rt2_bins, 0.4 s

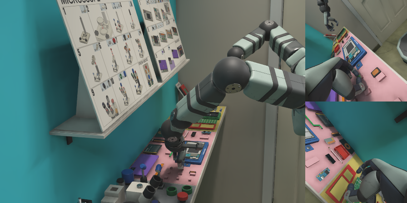R 471 -238 86, 0 1 -100, 100 1 0, 20, tips 14 16 91, 14 62 91, 5 36 62, -9 34 56. L 488 162 11, 0 -1 -100, -10 99 -1, 0, tips 15 -28 91, 16 -46 92, 6 -37 58, -8 -34 52. Base. Camera 210 1266 591, 31 -91 -28, -95 -31 -5

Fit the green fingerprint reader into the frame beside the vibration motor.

0 128 128 128 128 128 128 191 128 128 128 128 128 128 128 128 128 128 128 128 124 92 143 129 127 126 255 128 128 128 128 128 128 128 128 125 128 128 126 128 128 128
